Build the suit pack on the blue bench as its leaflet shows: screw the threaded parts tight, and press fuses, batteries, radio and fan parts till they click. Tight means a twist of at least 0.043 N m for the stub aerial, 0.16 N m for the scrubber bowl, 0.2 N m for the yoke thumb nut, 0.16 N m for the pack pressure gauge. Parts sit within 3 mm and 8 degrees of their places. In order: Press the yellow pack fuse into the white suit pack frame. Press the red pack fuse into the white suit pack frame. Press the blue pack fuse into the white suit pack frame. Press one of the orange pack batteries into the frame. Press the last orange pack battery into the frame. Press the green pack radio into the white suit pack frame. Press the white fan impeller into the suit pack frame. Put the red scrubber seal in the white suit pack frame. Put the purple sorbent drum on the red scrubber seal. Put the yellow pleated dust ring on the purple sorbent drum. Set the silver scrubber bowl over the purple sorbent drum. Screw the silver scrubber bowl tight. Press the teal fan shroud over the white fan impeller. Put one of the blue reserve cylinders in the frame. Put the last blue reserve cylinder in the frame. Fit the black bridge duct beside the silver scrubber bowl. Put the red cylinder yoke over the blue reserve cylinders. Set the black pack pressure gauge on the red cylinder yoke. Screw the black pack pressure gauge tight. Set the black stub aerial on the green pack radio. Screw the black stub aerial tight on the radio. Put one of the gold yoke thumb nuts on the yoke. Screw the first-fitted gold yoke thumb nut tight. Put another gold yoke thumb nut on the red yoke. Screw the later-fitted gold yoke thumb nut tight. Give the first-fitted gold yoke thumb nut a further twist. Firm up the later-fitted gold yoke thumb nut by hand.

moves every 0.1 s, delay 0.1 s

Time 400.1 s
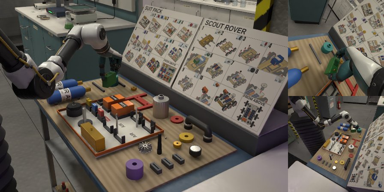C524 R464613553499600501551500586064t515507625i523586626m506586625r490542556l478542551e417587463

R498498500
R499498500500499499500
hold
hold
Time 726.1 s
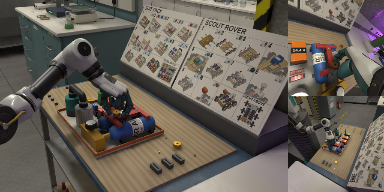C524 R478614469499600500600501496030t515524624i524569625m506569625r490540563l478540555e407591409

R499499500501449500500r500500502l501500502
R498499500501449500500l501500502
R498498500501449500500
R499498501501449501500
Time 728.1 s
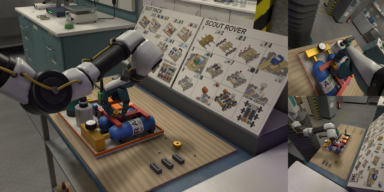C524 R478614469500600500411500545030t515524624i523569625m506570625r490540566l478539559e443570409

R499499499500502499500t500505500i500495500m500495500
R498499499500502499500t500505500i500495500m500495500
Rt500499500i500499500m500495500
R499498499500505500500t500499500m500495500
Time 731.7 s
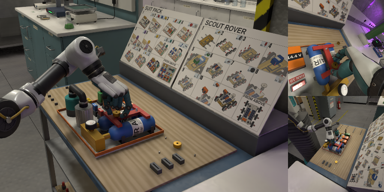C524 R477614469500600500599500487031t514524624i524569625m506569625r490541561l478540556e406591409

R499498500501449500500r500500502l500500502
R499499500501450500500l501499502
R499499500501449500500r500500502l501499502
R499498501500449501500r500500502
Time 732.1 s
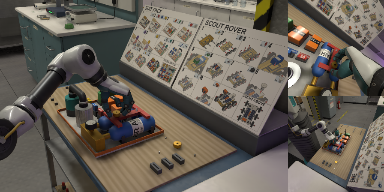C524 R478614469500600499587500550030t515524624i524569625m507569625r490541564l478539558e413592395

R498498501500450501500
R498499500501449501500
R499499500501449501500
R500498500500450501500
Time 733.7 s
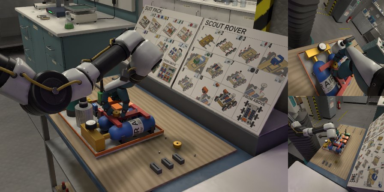C524 R477614469500600500411500545030t515524624i524569625m507569625r490541566l479539559e443570408

R499498500500501500500
R499498499500502500500i500495500m500495500
Rt500500499i500495500m500495500
R499498499500502499500t500499500i500499500m500495500
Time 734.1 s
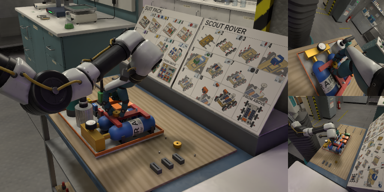C524 R478614469500600500412500547021t515529625i524565625m507564625r490541566l479539559e443570408

R499498500500505499500t501505499i499498499m500498499
R499499499500522500500t501513497i499495498m499495497r500500498l500501498
R499499499500540500500t502520494i499491497m499492496r500500497l501500497
R499499498500549500500t502519494i499490497l501500497
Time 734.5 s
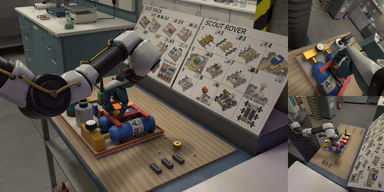C524 R478614469500600499419501559018t515530624i524564625m506562625r490541565l479539559e443572403

R498498499501551500500t503518494m500492497r500500497l501500497
R498498500501551500500i498489497r500500497
R497499500501551500500l500500498
R497498501500550499500r500500497l500500498
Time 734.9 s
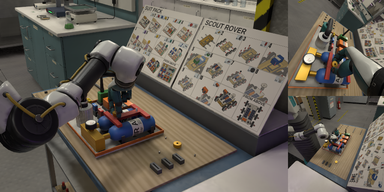C524 R478614469500600499489501599016t513532624i524564625m506562625r490541561l479539555e437579380

R498498501500551499500
R498498501500552499500t505518494r500501497l500501498
R498498501500551499500
R499498501500551500500
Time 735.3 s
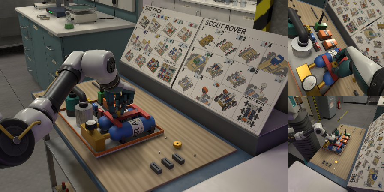C524 R478614469499600500551501586016t513531624i524563625m506562625r491541558l479539553e425587383

R499498501500552500500r499501499l500501499
R499498501499551499500
R499499502499551499500
R499499502499551499500
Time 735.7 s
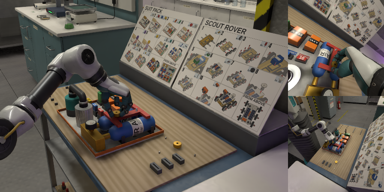C524 R477614469499600501596501528016t514531624i524563625m506561625r490542557l478541551e409592400

R499498501499552500500
R499498501499551500500
R500498501499547500500
R500498501499531499500
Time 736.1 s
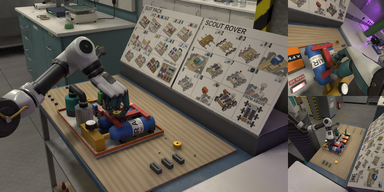C524 R477614469499600501586501448016t513530624i524562625m506561625r490542557l478541551e409585422

hold
R499498500500502500500t507520494i498491497r500501499l500501499
hold
hold
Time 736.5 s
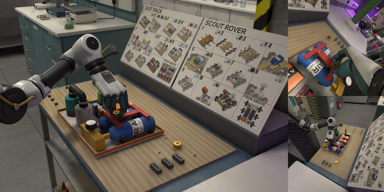C524 R477614469500600500574500433016t513530624i524562625m506561625r490542556l478541551e409584424

R500498501t504515496i499493498m500495498
R500498501500499500500t501505499i500498500m500499500
R500498501500498500500t500499500i500501500m500501500
R500498501500494500500t500497500i500503500m500503500
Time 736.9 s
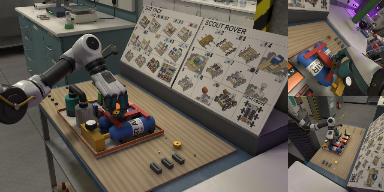C524 R477614469500600500575500433017t514530624i524563625m506561625r490543556l478542550e409584424

R500499501500478500500t500496500i500505500m500505500
R499499500500459500500t501496500i500505500m500507500r500498504l500499501
R498498499500450500500m500507500r500499503l501498505
R497497499500448500500t501499500m500503500r500498507l500498504
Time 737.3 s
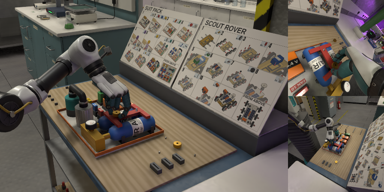C524 R478614469499600500592501460027t514525624i524568625m506566625r490542556l478542551e407588418

R498498499500448499500r500499504l501499506
R499499500501448500500
R499499500501448500500r500500502l501499504
R499498501501448500500r500500502l500500502
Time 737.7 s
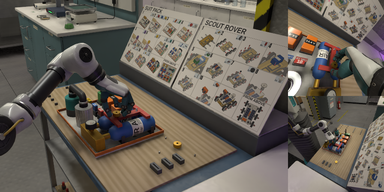C524 R478614469500600499594500535030t514524624i524569625m506570625r490540562l479540557e410592399

R498498501500448500500r500500502
R498498500500448501500r500500502l500500501
R498499500500448501500
R499498500501448501500
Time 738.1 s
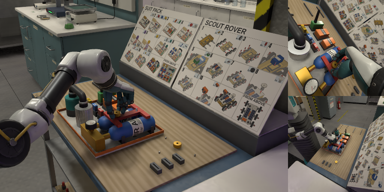C524 R477614469501600499543501590030t515524624i524569625m506570625r490540565l478539559e426586382

R499498500501450502500
R500498500500452502500
R499497501501468501500
hold
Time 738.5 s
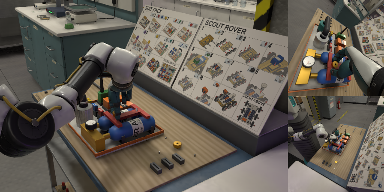C524 R478614469501600499471501596030t515524624i524569625m506570625r490540566l479539560e440577384

hold
hold
hold
Rt500505500i500495500m500496500
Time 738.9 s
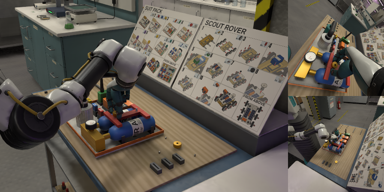C524 R477614469500600500461500592030t515524624i524569625m506570625r490540566l479539560e441576386

R500499500499501500500
R499499500499502500500t500505500i500495500m500495500
R498498500500502500500t500504500i500495500m500495500
Rt500499500i500499500
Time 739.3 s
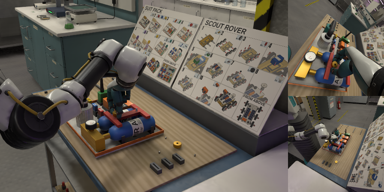C524 R478614469500600500463500593021t514528625i524564626m506565625r490540566l479539560e441576386

R499498500500505500500t501501500i500499500m500500499
R499499500500523500500t501509497i499496498m500497498r500500499l500500499
R499499500500541500500t502517495i499492497m500494497r500500497l501500497
R498499499500550499500t503521493i498490497m500492497
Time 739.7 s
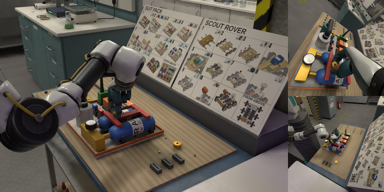C524 R478614469500600499476500597020t514529624i524563626m506563624r490540566l479539560e439577383

R498498500500551499500t503519494i498489497r500500497l501501497
R499498501500551500500r500500497l501500497
R499498501500551500500m499492497l500500498
R499498501500552499500r500500497l500500498
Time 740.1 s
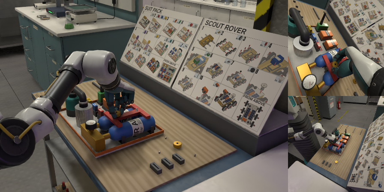C524 R477614469499600500548500588017t514531624i524563625m506563624r490540562l479540556e426587382

R499498501499552499500
R499498501499552500500r500501497l500501498
R500498501499552500500
R500498501499552500500
